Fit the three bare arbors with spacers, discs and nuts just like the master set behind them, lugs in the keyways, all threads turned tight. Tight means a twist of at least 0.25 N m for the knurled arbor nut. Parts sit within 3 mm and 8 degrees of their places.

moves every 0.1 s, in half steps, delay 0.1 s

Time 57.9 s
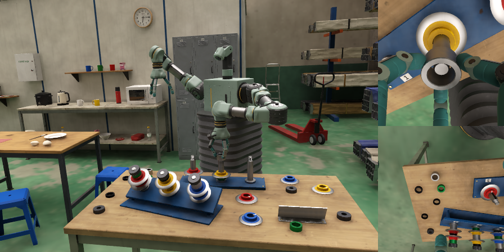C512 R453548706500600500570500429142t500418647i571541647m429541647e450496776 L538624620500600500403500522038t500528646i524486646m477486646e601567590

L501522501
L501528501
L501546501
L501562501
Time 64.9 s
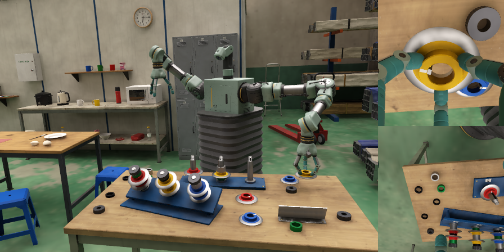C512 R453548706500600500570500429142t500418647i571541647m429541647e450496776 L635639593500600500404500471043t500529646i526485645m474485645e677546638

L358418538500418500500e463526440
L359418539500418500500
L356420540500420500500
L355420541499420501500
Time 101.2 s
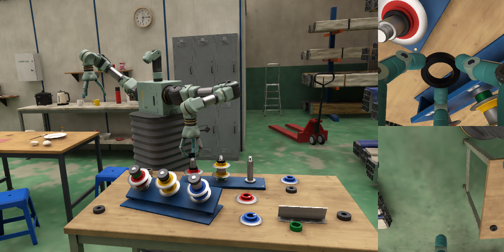C512 R341548729500600500569500428142t500418647i571541647m429541647e339496799 L503616606500600500579500438038t500526645i524487645m476486645e557543649

L673494519e546466602
L673492519e536472593
L673490519e527476582
L673492519e521482570
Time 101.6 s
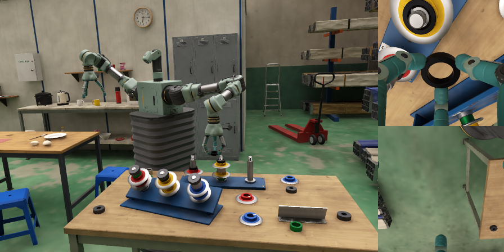C512 R341548729500600500569500428142t500418647i571541647m429541647e339496799 L532615608500600500579500438038t500526645i524487645m476486645e566537667

L667492519e515488556
L657494518e511494541
L635504516e508504524
L602520512
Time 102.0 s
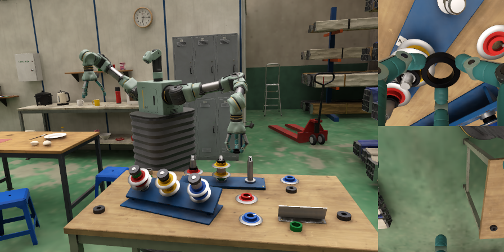C512 R341548729500600500569500428142t500418647i571541647m429541647e339496799 L560615611500600500579500438038t500526645i524487645m476486645e569534678

L567536509
L535544506
L516544504
L504542501
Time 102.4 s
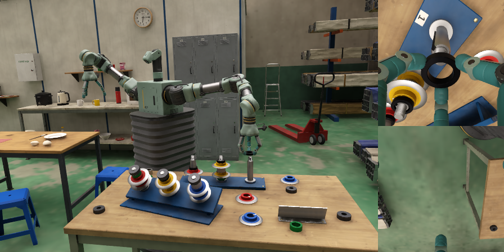C512 R341548729500600500569500428142t500418647i571541647m429541647e339496799 L574620612500600500579500438038t500527645i524487645m476486645e570537679

L500532503
hold
L499506504
hold
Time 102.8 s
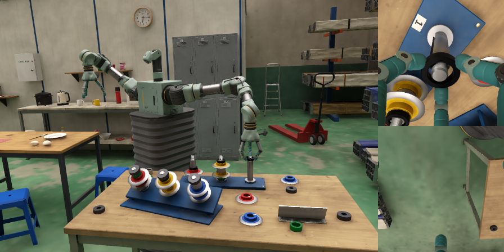C512 R341548729500600500569500428142t500418647i571541647m429541647e339496799 L574626612500600500579500438038t500526645i524487645m476486645e570540677

hold
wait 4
L499496504
hold
hold
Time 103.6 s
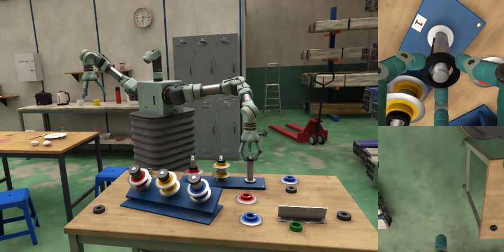C512 R341548729500600500569500428142t500418647i571541647m429541647e339496799 L574627612500600500579500438038t500526645i524487645m476486645e570541677

hold
L500504503
L503514503
L503526503
L503538503
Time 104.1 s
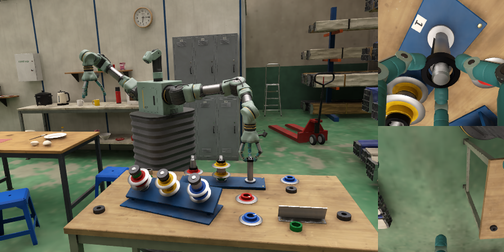C512 R341548729500600500569500428142t500418647i571541647m429541647e339496799 L574628612500600500579500438038t500526645i524487645m476486645e570541677

L500562503i471517483e501544487
L500582503
L500584503
L499572501t500482492i477513488m523515488
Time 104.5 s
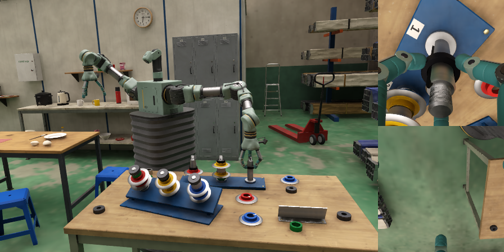C512 R341548729500600500569500428142t500418647i571541647m429541647e339495799 L574639613500600500579500438038t500527646i524487645m476486645e570547676

L500546503t500494498i492505497m508505497
L500522503t500501500i501500500m499500500
L500506503t500502500i502499500m498499500
Lt500503500i502498500m498499500
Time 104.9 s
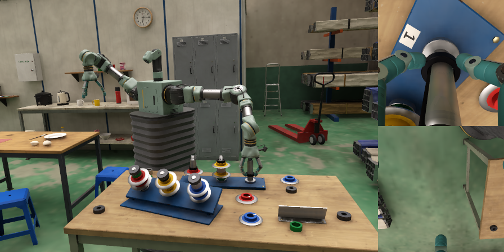C512 R341548729500600500569500428142t500418647i571541647m429541647e339495799 L574647612500600500579500438042t500528646i526486646m474486646e570552673

Lt500503500i503498500m497498500
Lt500510500i508495500m492495500
Lt500510501i508495501m492495501
hold
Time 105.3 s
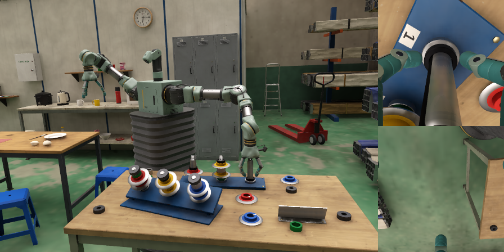C512 R341548729500600500569500428142t500418647i571541647m429541647e339495799 L574647612500600500579500438054t500535646i530483646m469483646e570552673

hold
L500470503
L500440503t500501500i501499500m499499500
L500398503e505448524
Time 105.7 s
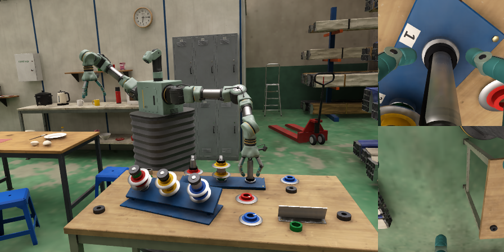C512 R341548729500600500569500428142t500418647i571541647m429541647e339495799 L574646612500600500579500438064t500540647i535480646m465480647e570552673

L500366503
L501346504
L499342504
L497362503
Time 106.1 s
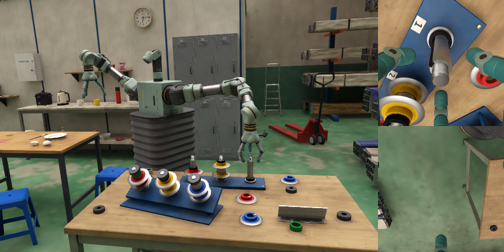C512 R341548729500600500569500428142t500418647i571541647m429541647e339496799 L574625613501600500579499438066t500541647i535480646m465480647e570542678

L499390501e492446514
L499432501
L500464503
hold
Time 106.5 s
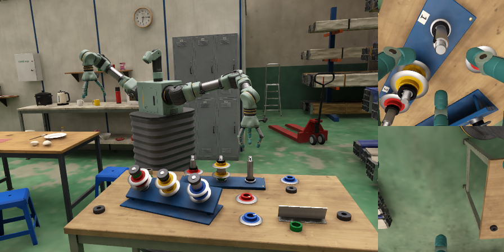C512 R341548729500600500569500428142t500418647i571541647m429541647e339496799 L574608612500600500579500438066t500541647i535480646m465480647e569531680

hold
hold
hold
B500501497
L500498503 B499502489
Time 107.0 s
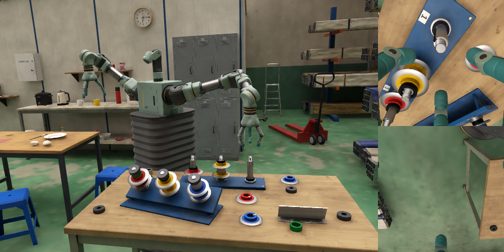C512 R341548729500600500569500428142t500418647i571541647m429541647e339496799 L574607612500600500579500438066t500541647i535480646m465480647e569530681

B497504476
B496507464
B495510452
B495512443
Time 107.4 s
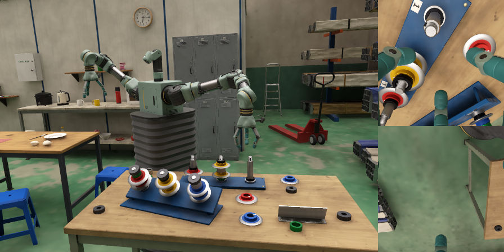C512 R341549736500600500564500423142t500418647i571541647m429541647e344496806 L567607605500600500575500433066t500541647i535480646m465480647e566531673

B494513434
B493514428
B493515424
B493516422
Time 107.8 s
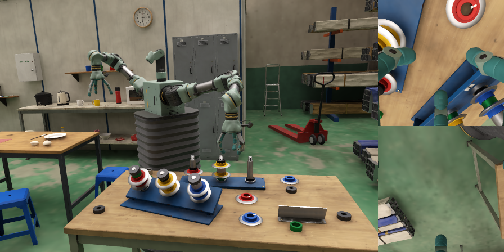C512 R347548754500600500549500413142t500418647i571541647m429541647e363496823 L544607583500600500561500420066t500541647i535480646m465480647e556531650

B493516422
B493515425
B493514429
B494513436
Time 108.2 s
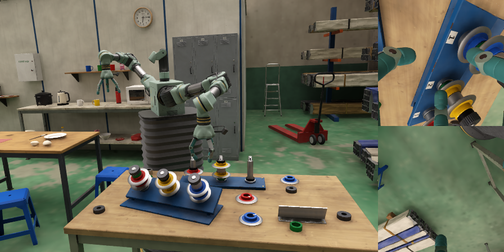C512 R358548775500600500527500404142t500418647i571541647m429541647e389496838 L510607563500600500541500409066t500541647i535480646m465480647e537531626

B495511444
B496509454
B496506465
B497504478
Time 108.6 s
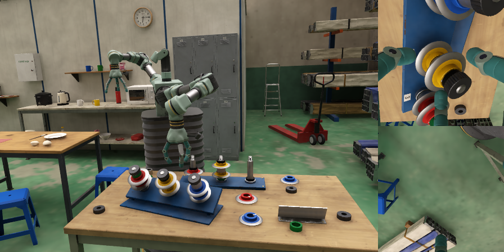C512 R369548788500600500510500401142t500418647i571541647m429541647e410496845 L483607554500600500525500403066t500541647i535480646m465480647e521530611

B499502490
hold
hold
hold
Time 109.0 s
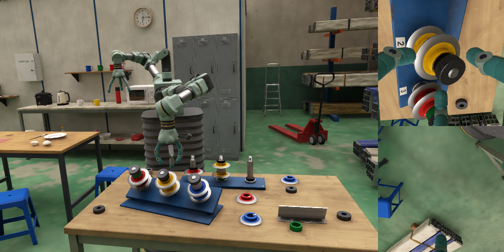C512 R373548792500600500506500400142t500418647i571541647m429541647e416496847 L476607553500600500521500402066t500541647i535480646m465480647e516530608

hold
hold
hold
L480496503
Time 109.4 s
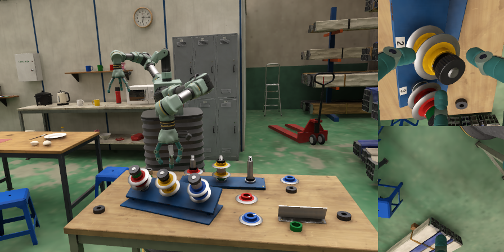C512 R372548792500600500506500400142t500418647i571541647m429541647e416496847 L476607553500600500521500402066t500541647i535480646m465480647e516531608

L453496505
L415498507
L387498508
L366500510e425516451
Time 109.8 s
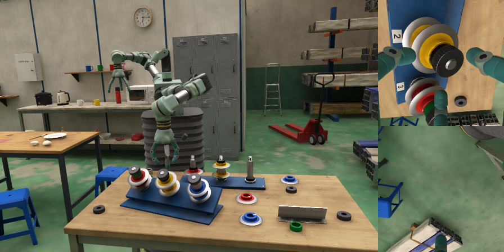C512 R372548792500600500506500400142t500418647i571541647m429541647e416496847 L470607553500600500521500402066t500541647i535480646m465480647e513530606

L354500510e414522448
L347500511e406530448
L347502511e394534448
L346510513e390542453
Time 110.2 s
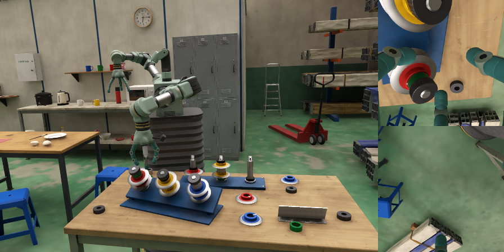C512 R372548792500600500506500400142t500418647i571541647m429541647e416496847 L447608554500600500521500402066t500541647i535480646m465480647e500533598

L349520513e382550456
L356536511e383564463
L369554510e386568471
L388580509
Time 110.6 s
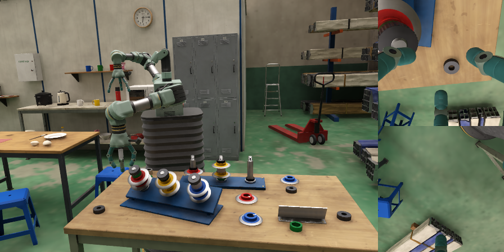C512 R372548792500600500506500400142t500418647i571541647m429541647e416496847 L421611556501600500521500402066t500541647i535480646m464480647e482541590

L408604509
L422624509
L429632507
L439628505
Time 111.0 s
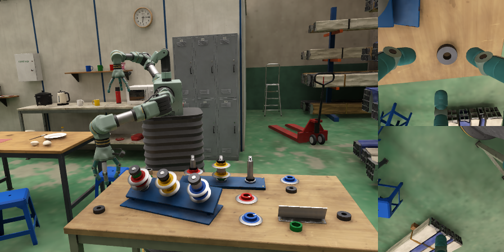C512 R372548792500600500506500400142t500418647i571541647m429541647e416496847 L404627557500600500521500402066t500541647i535480646m464480647e465552588

L448618505
L462598505
L476574505
L489542503
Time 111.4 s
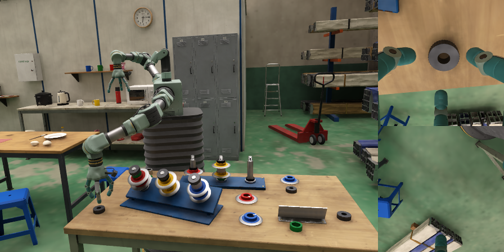C512 R372548792500600500506500400142t500418647i571541647m429541647e416496847 L394648557500600500521500402066t500541647i535480646m464480647e452564589

L497518503
hold
hold
hold
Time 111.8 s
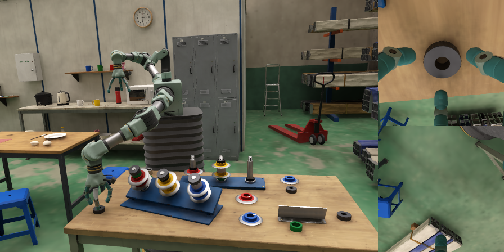C512 R372548792500600500506500400142t500418647i571541647m429541647e416496847 L393653557500600500521500402066t500541647i535480646m465480647e450567590

hold
L500508500
L500520500
L500530500
L503532500t500495500i497502500m504502500
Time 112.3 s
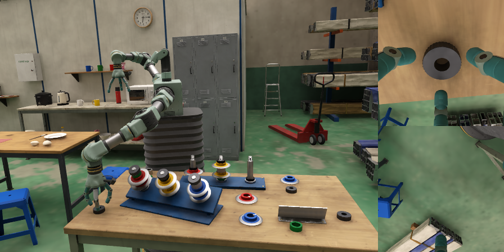C512 R372548792500600500506500400142t500418647i571541647m429541647e416496847 L392655557500600500521500402066t500541647i535480646m464480647e449568590

L501524501t500488500i490506500m510506500
L501516501t500488500i490506500m510506500
Lt500496499i496502499m505503499
Lt500488496i486508495m515509495
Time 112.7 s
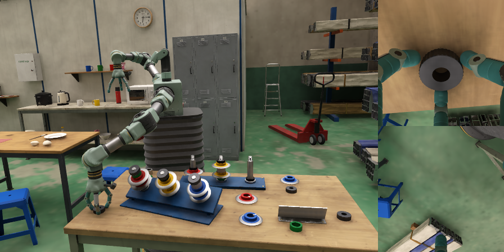C512 R372548792500600500506500400142t500418647i571541647m429541647e416496847 L392660557500600500521500402049t500532647i529484647m471484647e447571591

Lt500481492i477513489m524514489
Lt500475489i470517484m530517483
Lt500475489i470517484m530517483
L503496503t500476489i471517484
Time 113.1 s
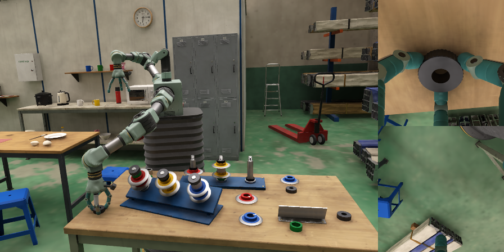C512 R372548792500600500506500400142t500418647i571541647m429541647e416496847 L392660557500600500521500402044t500529646i526485646m474485646e447572591

Lt500477490m529517484
Li472516485m528517484
L503482503
L501456501
L501418501
L501380501
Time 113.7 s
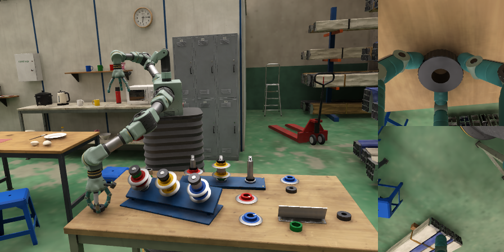C512 R372548791500600500506500400142t500418647i571541647m429541647e416496847 L392657557500600500521500402044t500529646i526485646m474485646e447570591

L503350503
L503332503
L503328503
L503332503
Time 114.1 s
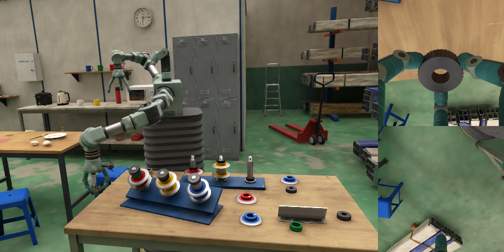C512 R372548792500600500506500400142t500418647i571541647m429541647e416496847 L392634557500600499521499402044t500529646i526485646m474485646e453561589

L503348503
L503374503
L503410503
hold
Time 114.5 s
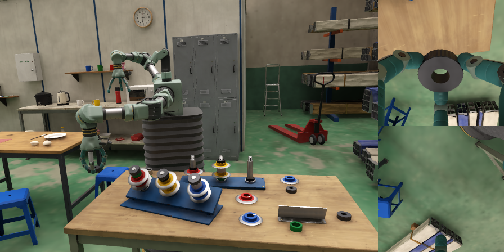C512 R372548792500600500506500400142t500418647i571541647m429541647e416496847 L392610557500600499521500402044t500529646i526485646m474485646e456555588

L503476503
hold
L503494503
hold
hold
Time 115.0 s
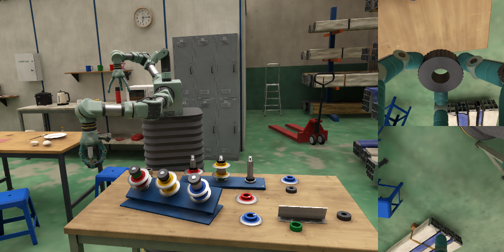C512 R372548792500600500506500400142t500418647i571541647m429541647e416496847 L392606557500600500521500402044t500529646i526485646m474485646e456554588

hold
L503496506
hold
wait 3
B496501500
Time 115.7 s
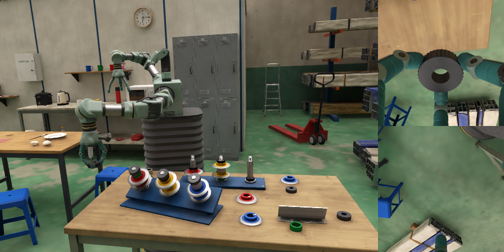C512 R372548792500600500506500400142t500418647i571541647m429541647e416496847 L392606557500600500521500402044t500529646i526485646m474485646e456554588

B490503500
B482505500
B475507500
B468508501
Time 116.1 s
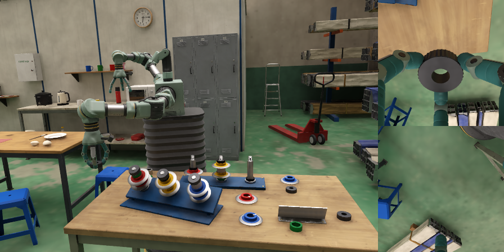C512 R376549791501600500506500400142t500418647i571541647m429541647e420496846 L397607556500600500521500402044t500529646i526485646m474485646e460554587

B461510501
B455512501
B450514501
B445515501
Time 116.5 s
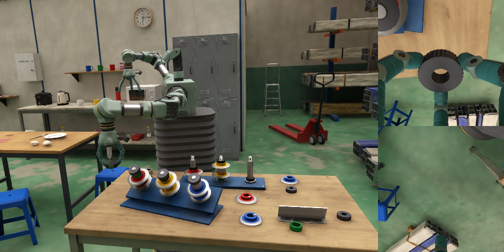C512 R395548787500600500507500400142t500418647i571541647m429541647e436496843 L416606552500600500521500402044t500529646i526485646m474485646e477554584

B441516501
B437517501
B434518501
B431518501
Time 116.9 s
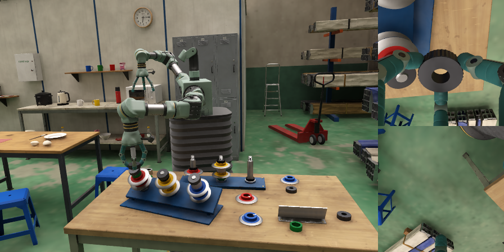C512 R421548781500600500507500400142t500418647i571541647m429541647e461496838 L442607547500600500521500402044t500529646i526485646m474485646e502554579

B430518501
B430519501
B430519501
B431519501
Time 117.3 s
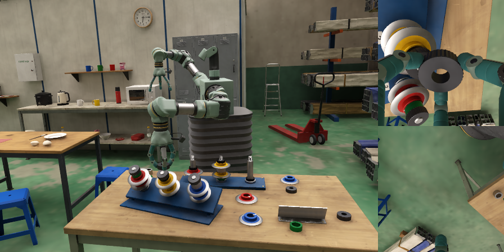C512 R452548775500600500507500400142t500418647i571541647m429541647e491496832 L474606541500600500522500402044t500529646i526485646m474485646e533554573

Li473517485m528518484 B432518501
B435517501
B438516502
B443516501
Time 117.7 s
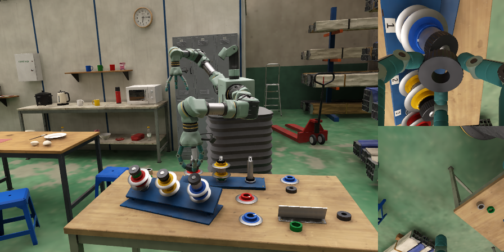C512 R481548769500600500508500400142t500418647i571541647m429541647e520496826 L504607535500600500522500402044t500529646i526485646m474485646e563554568

B447515501
B453513501
B458511501
B465509500
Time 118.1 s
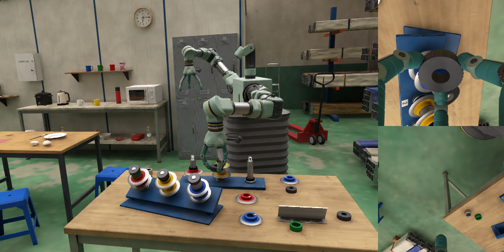C512 R503548765500600500508500400142t500418647i571541647m429541647e543496821 L527606531500600500522500402044t500529646i526485646m474485646e586554563

B471508500
L501494504500500500500 B479506501
L500496503 B486504501
B493501500
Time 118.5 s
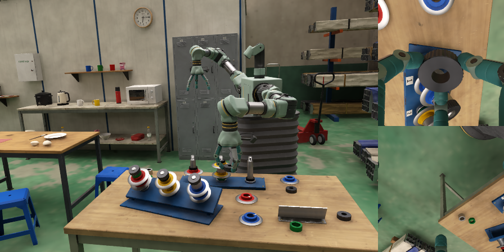C512 R515548763500600500508500400142t500418647i571541647m429541647e556496819 L539606528500600500522500403044t500529646i526485646m474485646e600554561

hold
hold
hold
hold
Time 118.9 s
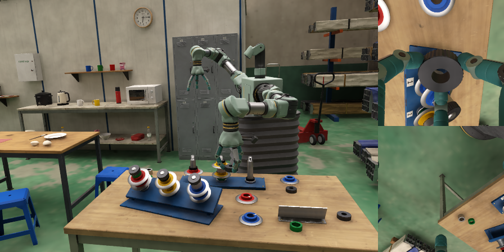C512 R514549763500600500508500400142t500418647i571541647m429541647e558496819 L538607529500600500522500402044t500529646i526485646m474485646e601554561

hold
L505494524500496500500
R503498503 L501494551500492500500
L498492592500488500500
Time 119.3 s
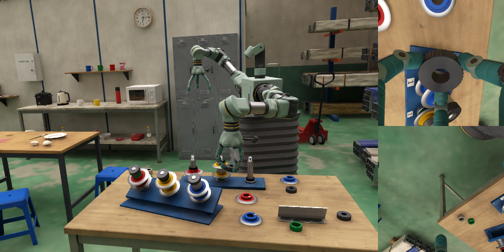C512 R515548763500600500508500400142t500418647i571541647m429541647e558496819 L539606530500600500523500403044t500529646i526485646m474485646e602554561

L498492623500486500500
L500490647500484500500
L502490663500482500500
L503490670501482501500
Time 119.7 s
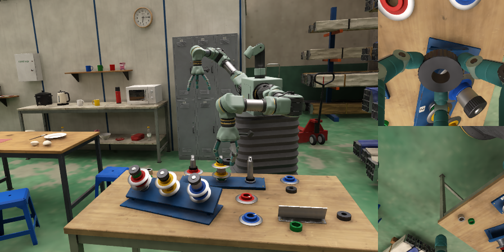C512 R515549763500600500508500400142t500418647i571541647m429541647e558496819 L538606549500600499531499405044t500529646i526485646m474485646e608552560

L500492673501482501500
L499492674501482501500
L499492674501482499500
L499490674501482499500
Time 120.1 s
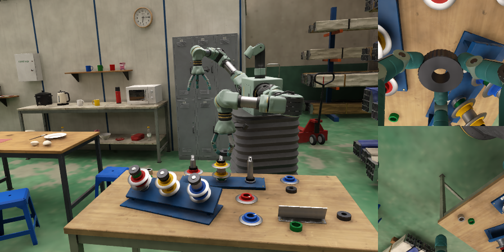C512 R515548763500600500508500400142t500418647i571541647m429541647e558496819 L538605577500600499541499409044t500529646i526485646m474485646e607552560

L499490671501482501500
L500492664501482501500e397532515
L500494650501484501500
L501504620501486499500
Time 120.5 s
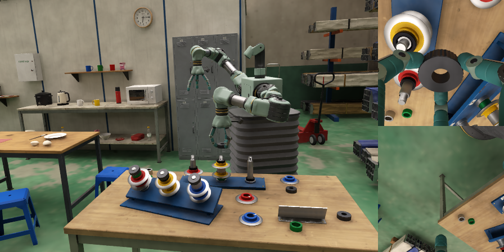C512 R515548763500600500508500400142t500418647i571541647m429541647e558496819 L538605605500600499550500413044t500529646i526485646m474485646e594558562

L502514588t500478491m527519484
L501514551
L502506524501498501500
hold
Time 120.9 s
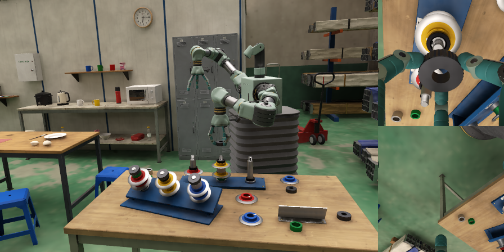C512 R515549763500600500508500400142t500418647i571541647m429541647e558495819 L538607619500600499554499416044t500530646i526485646m474486646e580562565

L503496503
hold
hold
L500496503500484500500
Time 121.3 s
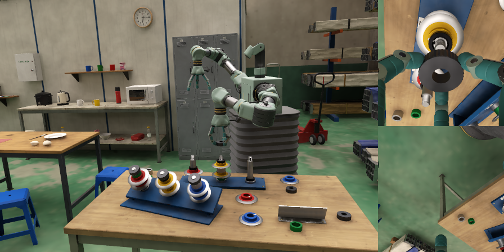C512 R515548763500600500508500400142t500418647i571541647m429541647e558495819 L538607619500600500554500416044t500530646i526485646m474486646e580563565

L497500503500470500500
L497518503500456500500
L500536503500452500500
L501556501500452500500
